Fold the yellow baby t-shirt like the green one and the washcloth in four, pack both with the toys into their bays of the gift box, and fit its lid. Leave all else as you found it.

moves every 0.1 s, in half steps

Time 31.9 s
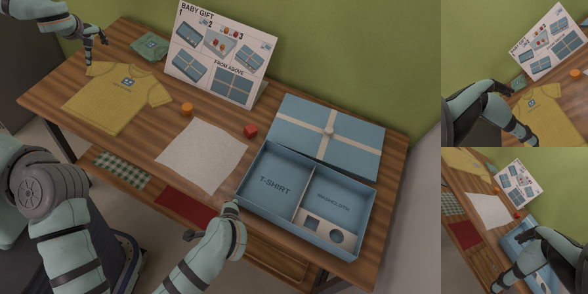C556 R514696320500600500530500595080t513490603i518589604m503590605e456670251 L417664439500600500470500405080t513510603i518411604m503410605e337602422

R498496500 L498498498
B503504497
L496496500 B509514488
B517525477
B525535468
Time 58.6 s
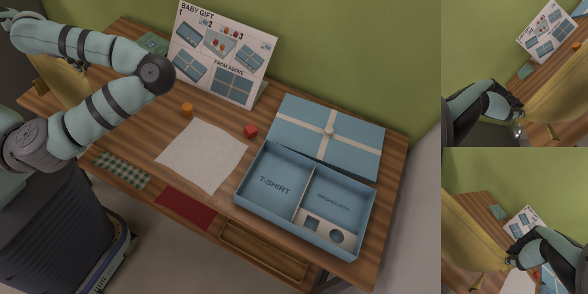C556 R411661420500600500549500587000t511532604i518541605m503542605e470624376 L361660448500600500451500413000t513469606i519458605m504459605e292626473

R498496496
hold
hold
hold
hold
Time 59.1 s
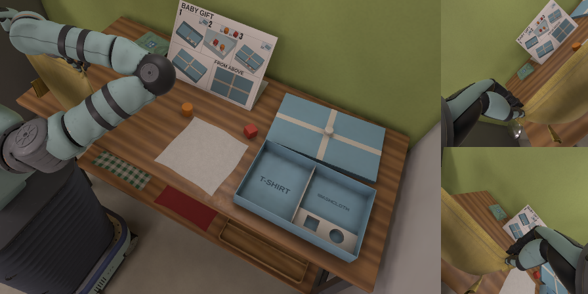C556 R411660419500600500549500587000t511532604i518541605m503542605e470624376 L361660447500600500451500413000t513469606i519458605m504459605e291626473

hold
hold
hold
hold
hold
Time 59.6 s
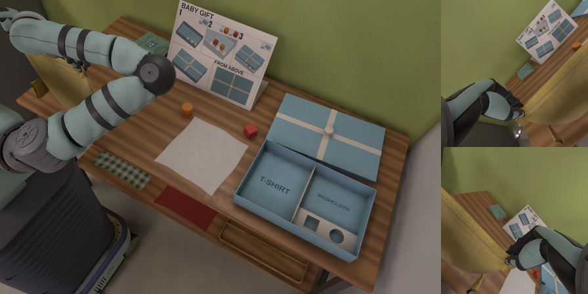C556 R411660419500600500549500587000t511532604i518541605m503542605e470624376 L361660447500600500451500413000t513469606i519458605m504459605e292626473

hold
hold
hold
hold
hold
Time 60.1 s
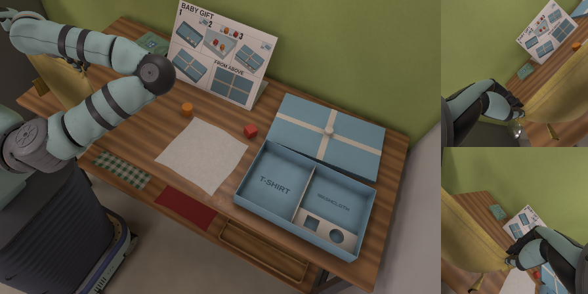C556 R411660419500600500549500587000t511532604i518541605m503542605e470624376 L361660447500600500451500413000t513469606i519458605m504459605e291626473

hold
hold
hold
hold
hold
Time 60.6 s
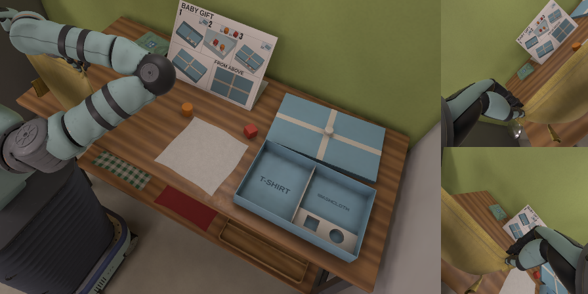C556 R411660419500600500549500587000t511532604i518541605m503542605e470624376 L361660447500600500451500413000t513469606i519458605m504459605e291626473

hold
hold
hold
hold
hold
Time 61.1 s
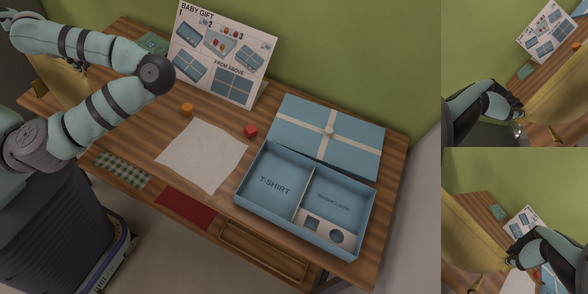C556 R411660419500600500549500587000t511532604i518541605m503542605e470624376 L361660447500600500451500413000t513469606i519458605m504459605e291626473

hold
hold
hold
hold
hold
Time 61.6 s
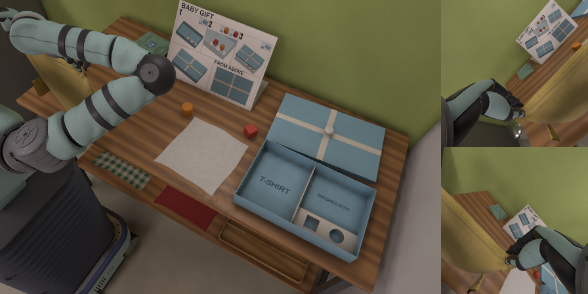C556 R411660419500600500549500587000t511532604i518541605m503542605e470624376 L361660447500600500451500413000t513469606i519458605m504459605e291626473

hold
hold
hold
hold
hold
hold
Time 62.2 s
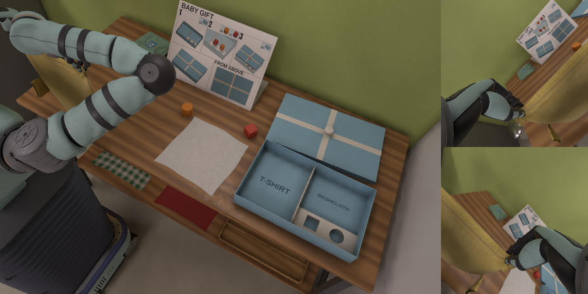C556 R411660419500600500549500587000t511532604i518541605m503542605e470624376 L361660447500600500451500413000t513469606i519458605m504459605e291626473

hold
hold
hold
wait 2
R498502498 L498502498
R498508498502498500500 L500510498
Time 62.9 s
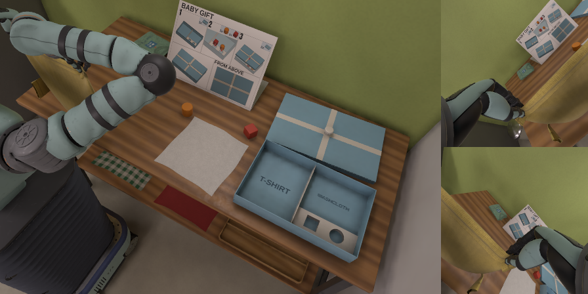C556 R411661419500600500548500587000t511532604i518541605m503542605e470624376 L361661447500600500451500413000t513469606i519458605m504459605e291627473

R500514500 L500516498
R500520502 L500520498500498502500e513522511
R502524502e505536522 L498524502e546578535
R504526504498500498500e505594558 L502526506e566624540
R505528512500500500500e503608560 L509526511e551604525
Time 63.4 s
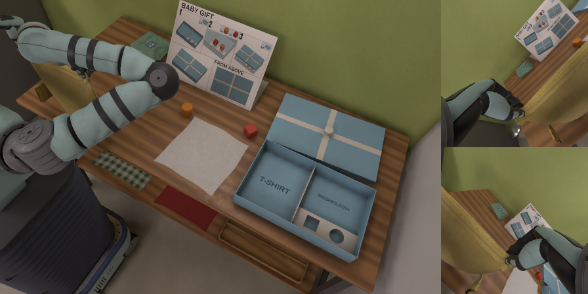C556 R412668421500600500548500588000t511532604i518541605m503542605e472635383 L362668449499600499452499412000t513469606i518458605m504459605e300642478

R507528518e504576528 L513528515
R511526521e506550508 L511526519
R515522525e506542500 L511524523502500498500
R516522529e508540496 L514522529
R516524531e504540498 L516524533
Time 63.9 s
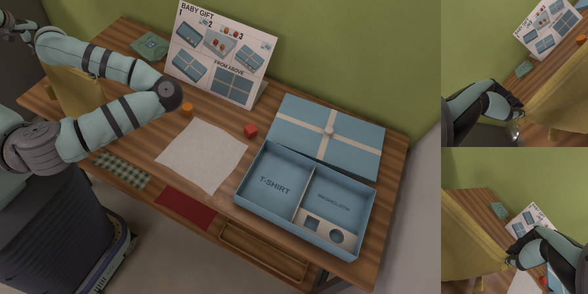C556 R416676428500600500548500588000t511532604i518541605m503542605e473650386 L366676456500600500452500412000t513469606i518458605m504459605e302658480

R516526531e504538498 L516526531e498544496
R517526527e504536496 L515526527e498540496
R515526523e502536496 L515526525e500546496
R513526523e502536496 L513526523e502550492
R513526525 L513526523e503552490
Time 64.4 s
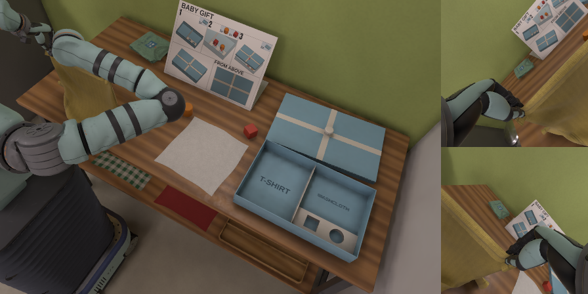C556 R420684437500600500548500588000t511532604i518541605m503542605e474659385 L370684464500600500452499412000t513469606i518458605m504459605e302670479

R513526525 L513528525e505554488
R515528525 L513528525e505554488
R513528525 L515528523e507552486
R513528523 L515528523e507550484
R513528523 L513528523e507550482
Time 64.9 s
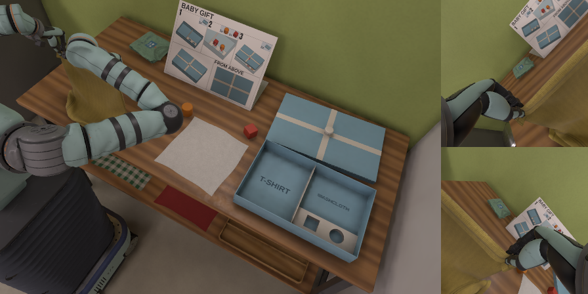C556 R425692444500600500548500588000t511532604i518541605m503542605e472673385 L375693471500600499452499412000t513469606i518458605m504459605e303683476

R513528523 L513528523e505548482
R513528525 L513528525e505544482
R513528525 L513528525e505538482
R513526525 L513528523e503530484
R513526525 L513526523
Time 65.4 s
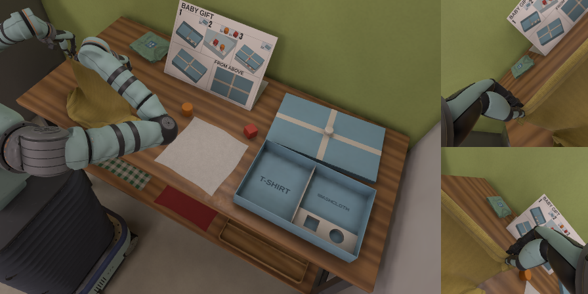C556 R428700451500600500548500588000t511532604i518541605m503542605e468686385 L378700478500600499452499412000t513469606i518458605m504459605e304693472

R513528523 L513526523
R511524521 L511522521
R511518519 L509520519
R507516514 L509516515
R505512510 L507512510
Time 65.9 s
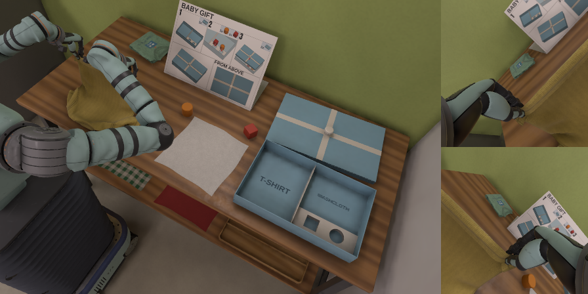C556 R432708458500600500548500588000t511532604i518541605m503542605e465693384 L382708485500600500452500412000t513469606i518458605m504459605e305700468

R506508508 L504508506
R504506506 L502506504
hold
L500498500
hold
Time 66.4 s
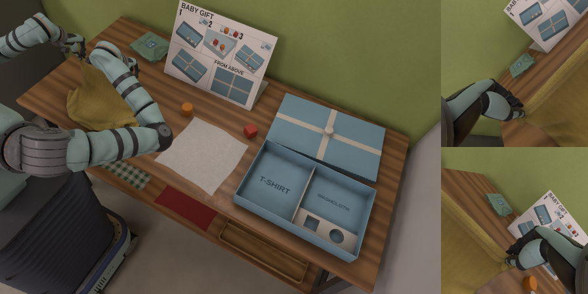C556 R432709459500600500548500588000t511532604i518541605m503542605e464694384 L382709486500600500452500412000t513469606i518458605m504459605e305701467

hold
R502498502 L500496502
R504500506 L504498506
R505500510 L507500512
R509502517 L509502517
R513506521 L511504521
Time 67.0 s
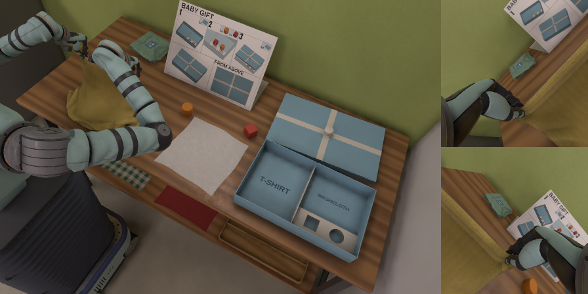C556 R434710461500600500548500588000t511532604i518541605m503542605e464695385 L384710489500600500452500412000t513469606i518458605m504459605e307701467

R515508523 L513506523
R515510525 L515508525
R515512525 L517512527
R515512525 L515514527
R515514525 L513514525
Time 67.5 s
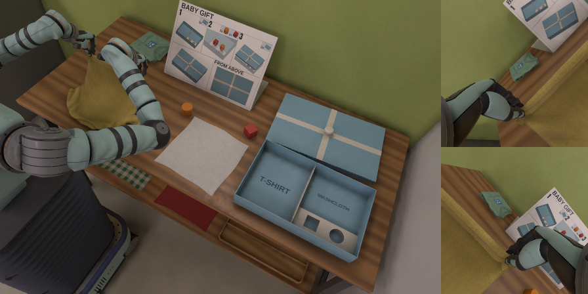C556 R439714469500600500548500588000t511532604i518541605m503542605e462695387 L388714497500600499452499412000t513468606i518458605m504459605e309700468

R515516525500502498500 L513514525
R513518523 L513516523
R511520521 L513520521
R511522521 L511522521
R511524519502500500500 L511524521
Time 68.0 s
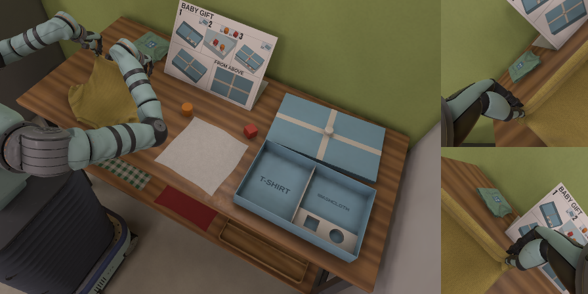C556 R443720476500600499548500587000t511532604i518541605m503542605e459696389 L392720504500600499452499412000t513468606i518458605m504459605e312700467

R511524519 L511526519
R511526519 L509526519
R511526519 L509526519
R511526519 L509526519
R509526519 L509526519
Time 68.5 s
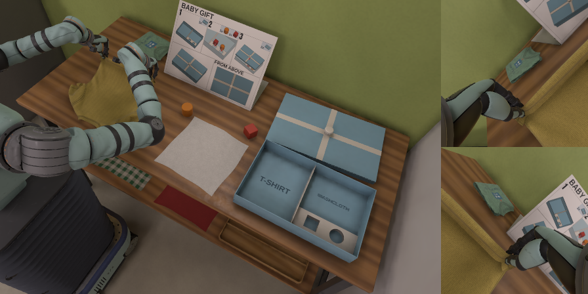C556 R446729482500600500548500588000t511532604i518541605m503542605e457697391 L395728510500600500452499412000t513468606i518458605m504459605e315700467

R509526517 L509526519
R511526517 L509526517
R509524515 L509524515
R507522514 L509522515
R507518512 L507518512
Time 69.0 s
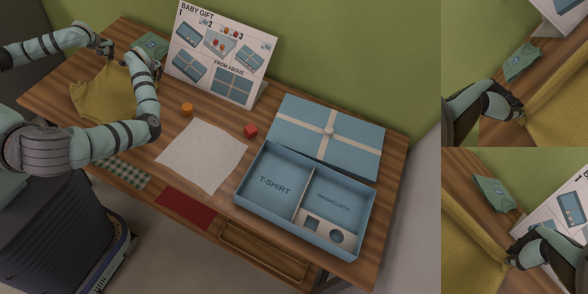C556 R449737488500600500548500588000t511532604i518541605m503542605e454697394 L398736515500600500452499412000t513468606i518458605m504459605e318700466

R506514508 L504516508
R504510504 L502510506
R502506504 L502506504
hold
hold
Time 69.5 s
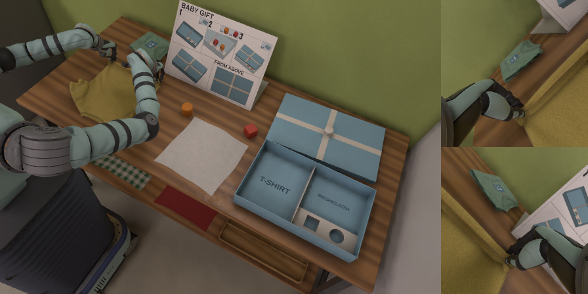C556 R450740490500600500548500587000t511532604i518541605m503542605e452697395 L400740517500600500452500412000t513468606i518458605m504459605e320700466

hold
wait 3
R500498500t506534481m501488493 L500498500t505463479
R502500502t504524488i498487493m501495496 L502500502t503473487i498515493m500503497
R502500502t502503497i499505499m500509499 L502500504t501495497i499496499m500491500
R504502504t501488500i500518501m500517501 L504500506502500500500t500511499i500484500m500486500
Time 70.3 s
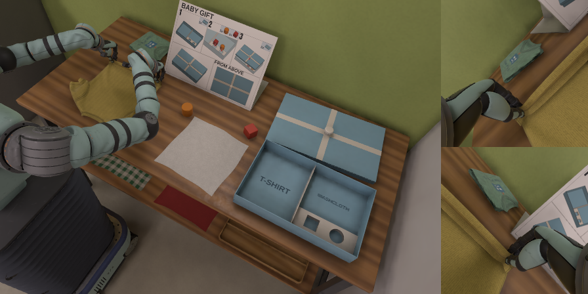C556 R450741491500600500548500587001t511532603i518545605m504546604e452697396 L400741518500600500452500412001t512468605i517455606m504454605e321700466

R504500508t501484500i500515499m500515500 L506500508t501515499i501482500m500482500
R503498510t501483501i500517500m500513501 L506500508t500517499i500482499m500486500
R505496510t500492501i500507500m500506500 L506498508t500508500i500492500m500493501
R507494510t500498500m500502500 L505494510i500499499
R507494510t500501500i500499500 L505492512i500502500
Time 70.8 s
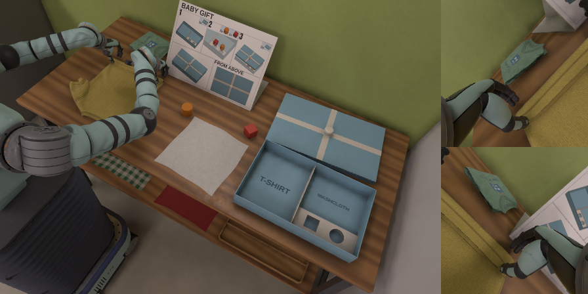C556 R452741494500600500548500588032t513517604i518562606m504561605e450695399 L402741522500600500452500412032t513483604i518438605m504439606e324698466

R505492510 L505492510t500499500
R504490508 L504490506
R502490502 L502488504
R500488500 L502488502
R500484500 L502486500
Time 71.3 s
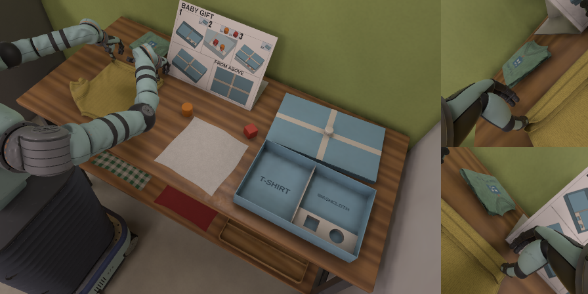C556 R454739496500600500548500587030t513518604i518561605m504561605e449694401 L403739524500600500452500412030t513482604i518440605m504439606e326696467

R500482500 L500482498
R500482500 L498480498
R498480500 L498480500
R498482498 L500482500
R500486498 L498486498
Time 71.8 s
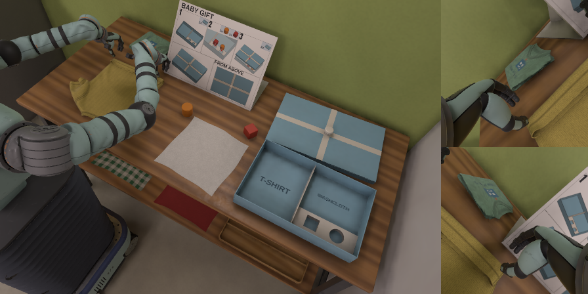C556 R454735497500600500548500588030t513518604i518561605m504561605e450692401 L404735524500600501452500412030t513482604i518440605m504439606e327694467

R500488498 L498488498
hold
hold
hold
R494496494 L496496494
R488496491 L495496488
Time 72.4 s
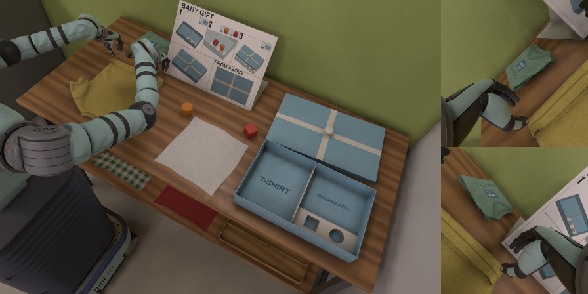C556 R453734496500600500548500587030t513518604i518561605m504561605e450692401 L403734524500600501452500412030t513482604i518440605m504439606e326694467

R483496489502498500500 L491498483502500498500
R479496487504500498500 L489498481504500496500
R477498485504500498500 L489498479
R477500485 L487500479502500498500
R479500485502500498500 L487502479
